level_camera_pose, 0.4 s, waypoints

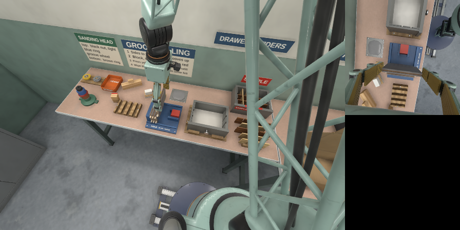R -52 579 471, 0 100 0, -23 0 -97, 139. Camera 761, 0 85 53, 100 0 0
R487645368500600500477500403139

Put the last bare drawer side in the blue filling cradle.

R486662368500600500476500403127
